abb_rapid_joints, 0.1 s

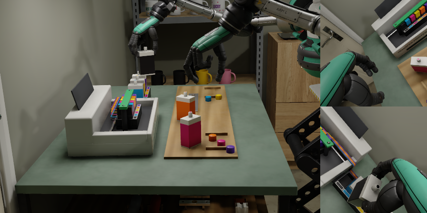R joints 85 41 -55 76 68 -75 7, 660 -218 221, -1 1 -100, 93 36 -1, 50, tips 15 12 124, 24 77 125, 6 77 125, -10 42 56, -22 42 51. L joints 106 90 -77 132 79 -78 44, 431 299 248, 0 0 -100, -100 0 0, 43, tips 15 -18 125, 24 -76 125, 6 -76 125, -10 -40 66, -21 -39 59. Torso joints 225. Base. Camera 433 1466 528, 10 -95 -29, -99 -9 -4
T_ROB_R: MoveAbsJ [84.6,40.8,-55.0,76.0,68.5,-75.5,7.1], vmax, fine, tool0;
T_ROB_R: g_MoveTo 50.4;
T_ROB_R: Set_thumb [15.1,12.0,124.4];
T_ROB_R: Set_index [23.6,77.5,125.2];
T_ROB_R: Set_middle [5.9,77.3,125.5];
T_ROB_R: Set_ring [-10.5,42.5,55.7];
T_ROB_R: Set_little [-22.0,41.9,50.8];
T_ROB_L: MoveAbsJ [106.0,89.8,-77.3,132.2,78.5,-78.0,43.6], vmax, fine, tool0;
T_ROB_L: g_MoveTo 42.8;
T_ROB_L: Set_thumb [14.8,-17.8,124.6];
T_ROB_L: Set_index [23.9,-75.6,125.5];
T_ROB_L: Set_middle [6.1,-75.6,125.1];
T_ROB_L: Set_ring [-10.1,-40.3,65.9];
T_ROB_L: Set_little [-21.5,-38.7,59.2];
Set_torso [225.3];
Set_base [0.0,0.0,0.0];

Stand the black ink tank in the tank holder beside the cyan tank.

T_ROB_R: MoveAbsJ [87.7,35.1,-59.0,72.5,61.3,-75.5,20.1], vmax, fine, tool0;
T_ROB_R: g_MoveTo 35.6;
T_ROB_R: Set_thumb [16.3,36.1,120.4];
T_ROB_R: Set_index [22.7,65.1,123.3];
T_ROB_R: Set_middle [5.5,64.0,122.2];
T_ROB_R: Set_ring [-10.7,42.7,55.4];
T_ROB_R: Set_little [-21.3,41.0,51.4];
T_ROB_L: MoveAbsJ [106.0,89.9,-77.3,132.3,78.6,-78.0,43.6], vmax, fine, tool0;
T_ROB_L: g_MoveTo 42.6;
T_ROB_L: Set_thumb [14.9,-18.0,124.6];
T_ROB_L: Set_index [23.3,-75.2,125.2];
T_ROB_L: Set_middle [6.0,-76.3,125.3];
T_ROB_L: Set_little [-21.2,-38.7,59.3];
Set_base [0.1,-0.1,0.0];
